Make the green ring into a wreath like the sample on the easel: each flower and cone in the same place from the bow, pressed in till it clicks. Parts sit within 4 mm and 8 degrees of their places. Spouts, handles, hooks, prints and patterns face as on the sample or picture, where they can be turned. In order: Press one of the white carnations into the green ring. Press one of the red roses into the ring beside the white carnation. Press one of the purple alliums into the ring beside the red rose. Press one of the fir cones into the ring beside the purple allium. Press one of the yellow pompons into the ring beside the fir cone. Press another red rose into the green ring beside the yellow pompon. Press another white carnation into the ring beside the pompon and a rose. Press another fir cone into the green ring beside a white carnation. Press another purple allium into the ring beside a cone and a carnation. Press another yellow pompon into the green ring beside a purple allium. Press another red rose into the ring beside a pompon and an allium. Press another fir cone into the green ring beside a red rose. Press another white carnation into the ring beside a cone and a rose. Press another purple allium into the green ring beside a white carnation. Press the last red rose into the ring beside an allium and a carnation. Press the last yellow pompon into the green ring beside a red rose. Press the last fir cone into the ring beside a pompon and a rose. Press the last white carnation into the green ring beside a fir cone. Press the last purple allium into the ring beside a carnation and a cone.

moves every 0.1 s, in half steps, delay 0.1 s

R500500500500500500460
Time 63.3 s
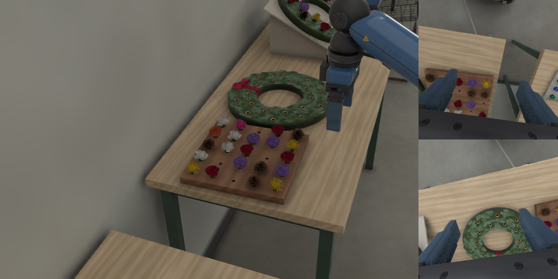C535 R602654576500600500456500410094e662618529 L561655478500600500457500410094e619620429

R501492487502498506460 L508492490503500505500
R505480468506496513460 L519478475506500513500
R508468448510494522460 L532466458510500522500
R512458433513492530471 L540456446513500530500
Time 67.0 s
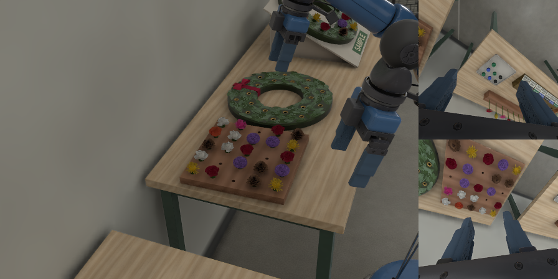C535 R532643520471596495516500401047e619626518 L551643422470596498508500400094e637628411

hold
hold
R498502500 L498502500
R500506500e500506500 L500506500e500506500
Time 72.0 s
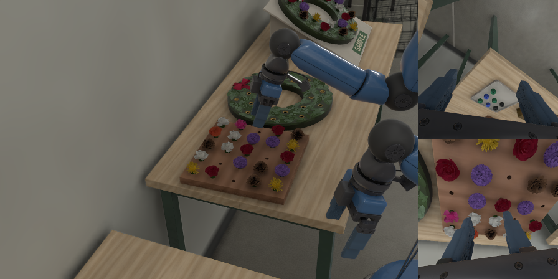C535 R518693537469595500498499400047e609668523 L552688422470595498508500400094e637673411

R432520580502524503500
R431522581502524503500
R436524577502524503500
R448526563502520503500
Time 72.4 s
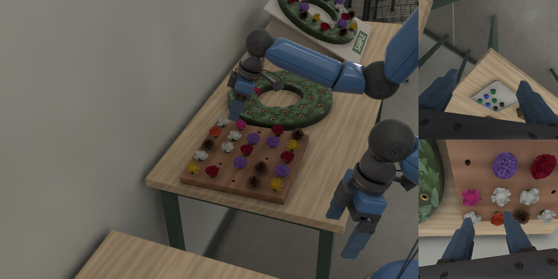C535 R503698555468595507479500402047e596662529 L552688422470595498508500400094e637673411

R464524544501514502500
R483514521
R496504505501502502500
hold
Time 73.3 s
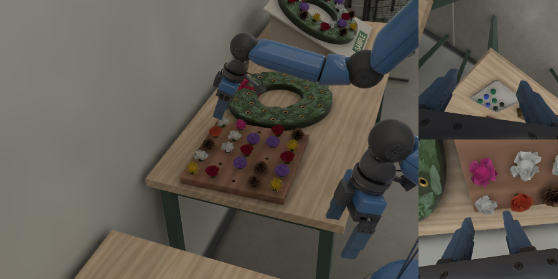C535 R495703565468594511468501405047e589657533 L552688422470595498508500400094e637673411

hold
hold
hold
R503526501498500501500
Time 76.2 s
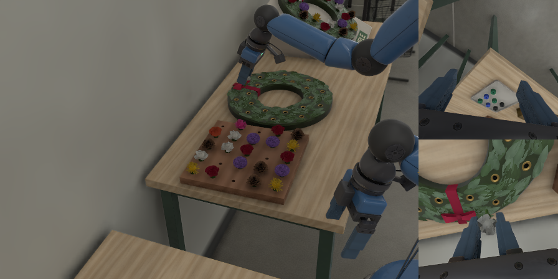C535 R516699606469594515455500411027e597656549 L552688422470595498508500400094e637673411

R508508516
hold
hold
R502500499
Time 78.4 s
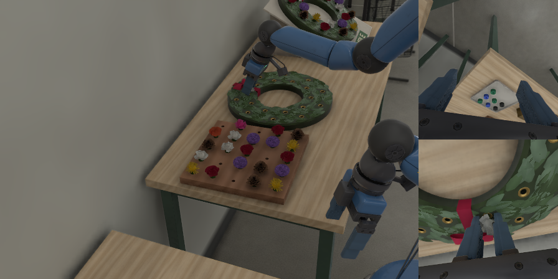C535 R518713611469594516453500412020e598656551 L552688422470595498508500400094e637673411

R503528501
R503538501
R503546501
R504548500
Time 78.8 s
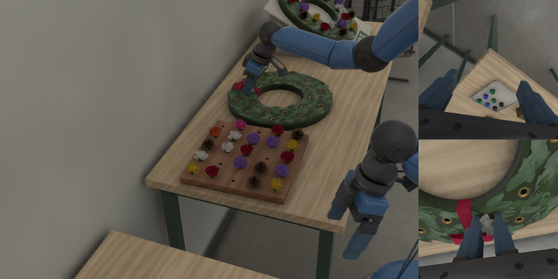C535 R518713611468593517453500412020e598656551 L552688421470595498508501400094e637673411

hold
hold
R504522500
R504498500
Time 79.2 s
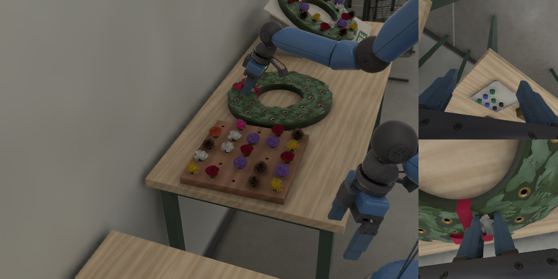C535 R518713611467593517453500412020e598656551 L552688421470595498508501400094e637673411

R503494501
R502492499
hold
hold
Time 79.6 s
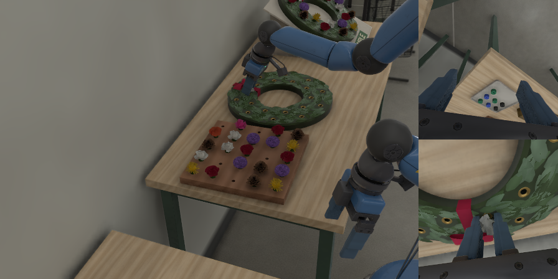C535 R518713611469594516453500412020e598657551 L551688422470596498508500400094e637673412

R503508501
R503518501
R503516501
R503510501499500498513
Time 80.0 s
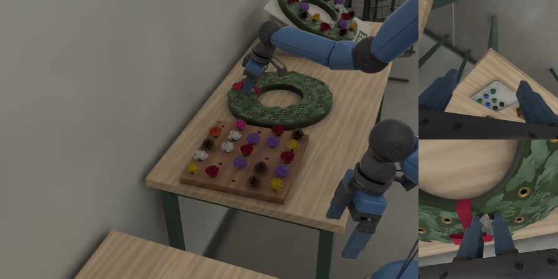C535 R518713611469594516453500412020e598656551 L552688422470595498508500400094e637673411

R503508501
hold
hold
hold
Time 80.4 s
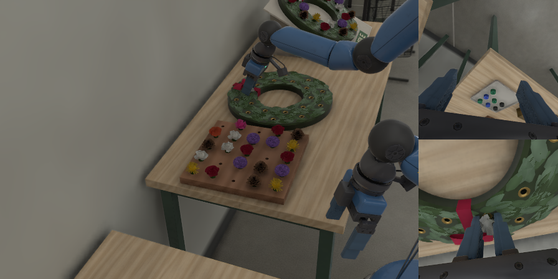C535 R518713611469594516453500412020e598656551 L552688422470595498508500400094e637673411

hold
R500498500500500500513
R502476499
R502448492
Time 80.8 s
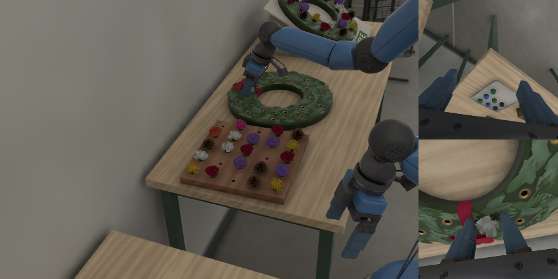C535 R518714611469594516453500412046e598656551 L552688422470595498508500400094e637673411

R510438460500496500500
R520446428500494500500
R526468404500492500500
R528488396499490498500
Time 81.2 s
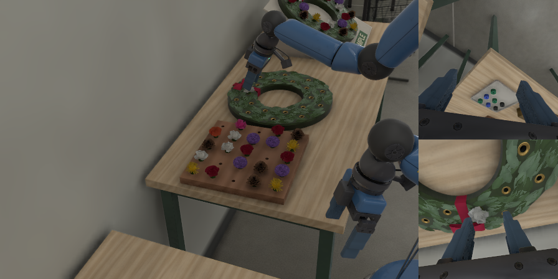C535 R521702603469594516455500411046e602660546 L552688422470595498508500400094e637673411

R529498393499490498500
R529500393500490500500
R530502392500490500500
R530502392499490498500
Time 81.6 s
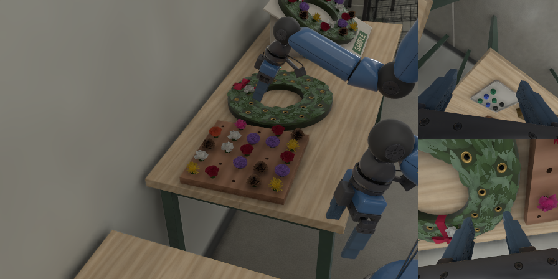C535 R527701580468594514462501408046e612668533 L552688422470595498508500400094e637673411

R529502391499490498500
R527504394498490501500
R522512417498492501500
R517518441
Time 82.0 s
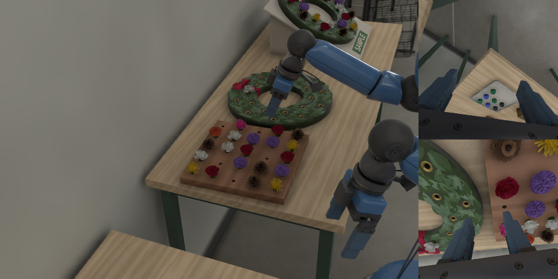C535 R533701557467594511469501405046e623672523 L552688422470595498508500400094e637673411

R508512468
hold
R500502500
hold
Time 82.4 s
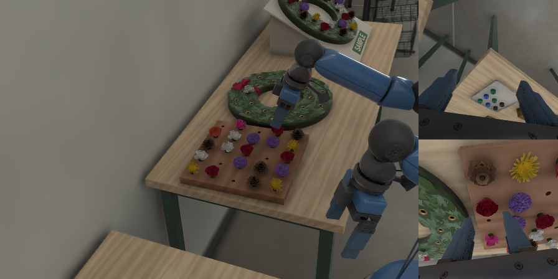C535 R535703549467594511470500405046e627673521 L552688422470595498508500400094e637673411

R500504500500498500500
R500524500
R503546501
R503546501
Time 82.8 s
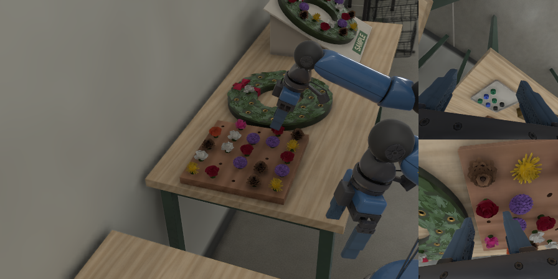C535 R535707549467594510471500404046e629673520 L552688422470595498508500400094e637673411

R500534500
R500518500
hold
hold
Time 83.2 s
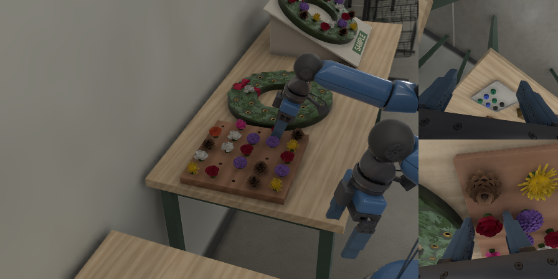C535 R535713549467594510471500404046e630673520 L552688422470595498508500400094e637673411

R500498500500500500479
hold
hold
hold
hold
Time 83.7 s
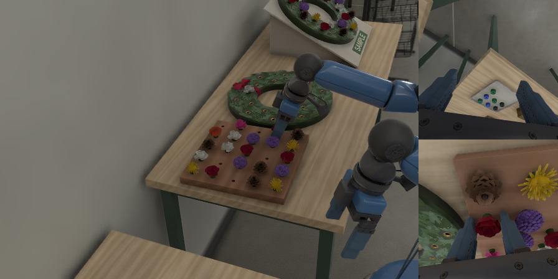C535 R535713549467594510471500404037e630673520 L552688422470595498508500400094e637673411

hold
R500496500
R500472500
R498448504
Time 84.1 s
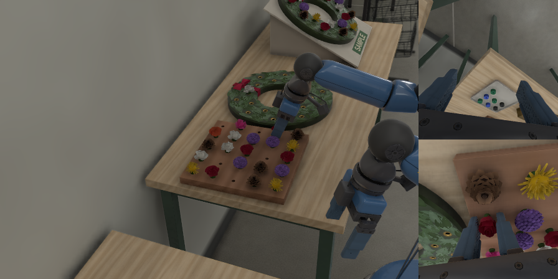C535 R535711549467594510471500404027e629673520 L552688422470595498508500400094e637673411

R485436529500496500500
R469438556500492500500
R459458577499490498500
R453480590499490498500
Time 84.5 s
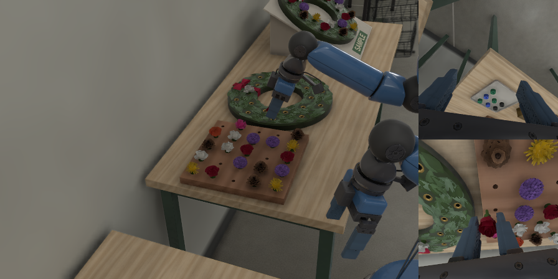C535 R531699557466594509475500403027e622672523 L552688422470595498508500400094e637673411

R452494595500488500500
R451498594501488502500
R451498594503488501500
R453498593502488499500
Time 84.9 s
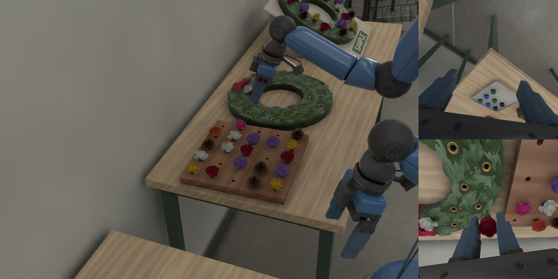C535 R520698578466594505484500401027e608666534 L552688422470595498508500400094e637673411

R450500592500488500500
R452504591501488502500
R463514572501492502500
R477520549501494502500
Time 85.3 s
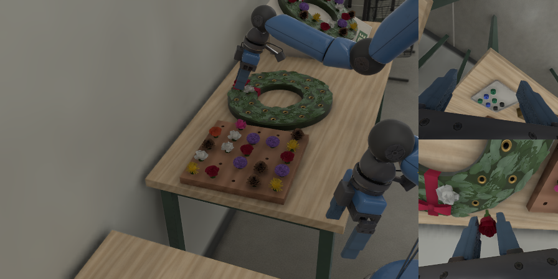C535 R510699598466594502493500400027e595656548 L552688422470595498508500400094e637673411

R486514523
hold
R499498498502500499500
R502498499
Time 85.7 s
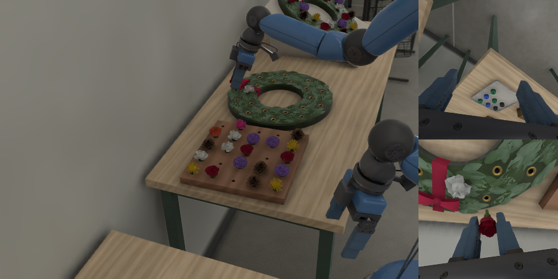C535 R508701602466594502495500400027e591651553 L552688422470595498508500400094e637673411

hold
R500506500
R499526498
R499544498500500500490
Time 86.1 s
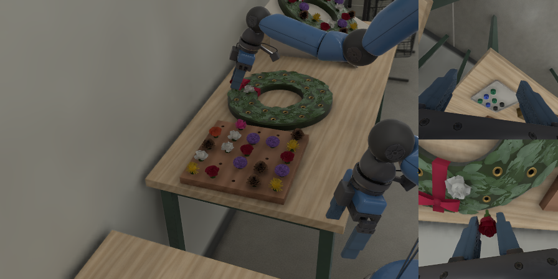C535 R507702602466594502495500400027e591651553 L552688422470595498508500400094e637673411

R500546500500500500490
R500536500500500500490
R502524499
R500514500500500500490
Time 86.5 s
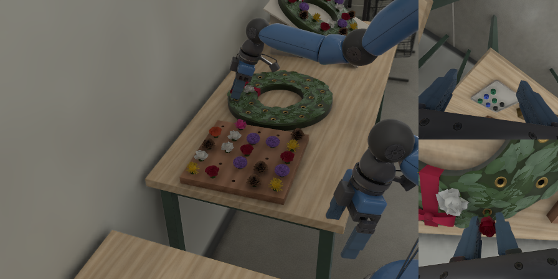C535 R507712602466594502495500400023e591651553 L552688422470595498508500400094e637673411

R500508500500500500490
R501506502
R500508500
R500512500
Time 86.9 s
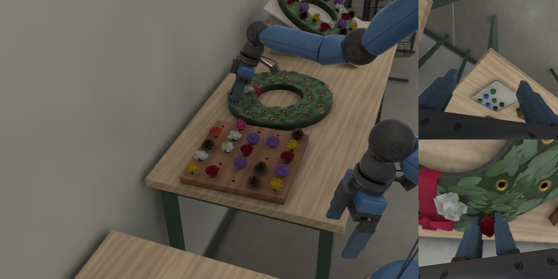C535 R507713602466594502495500400022e591651553 L552688422470595498508500400094e637673411

R500518500500500500500
R500522500500500500490
R501528502
R500532500
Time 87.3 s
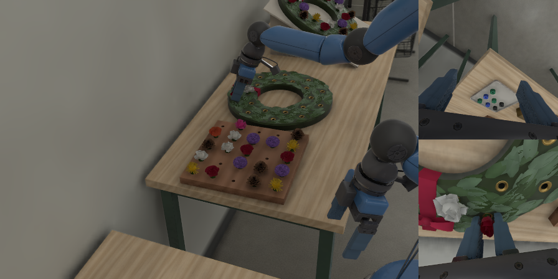C535 R507713602465594502495500400020e591651553 L552688422470595498508500400094e637673411

R500534500
R500532500
R500518500
R500502500
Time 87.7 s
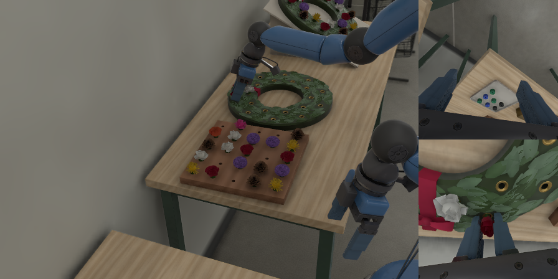C535 R507713602464593502495500400020e591651553 L552688422470595498508500400094e637673411

R500498500
hold
hold
hold
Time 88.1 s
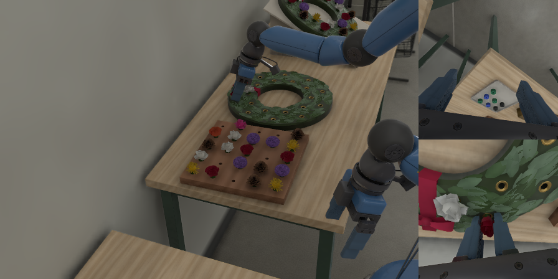C535 R508713602466594502495500400020e591651553 L552688422470595498508500400094e637673411

hold
R500496500
hold
hold
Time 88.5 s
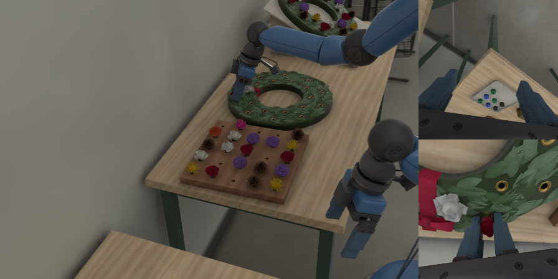C535 R508713602466594502495500400020e591651553 L552688422470595498508500400094e637673411

R500502500
R500506500500500500513
R500508500
hold
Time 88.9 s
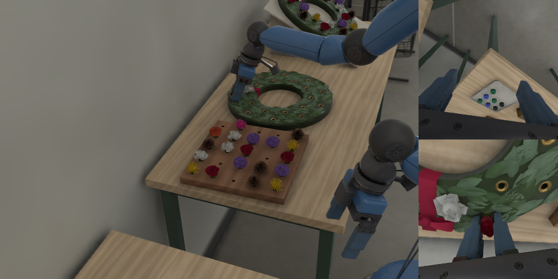C535 R508713602466594502495500400020e591651553 L552688422470595498508500400094e637673411

hold
R500498500500500500513
R502476499
R502450492500502500500
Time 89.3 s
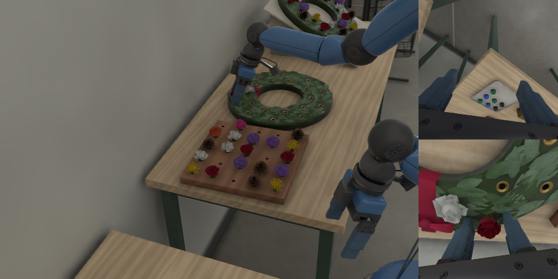C535 R507713602466594502495500400046e591651553 L552688422470595498508500400094e637673411

R505440461500506500500
R513448427500510500500
R516468406500514500500
R515488398500514500500
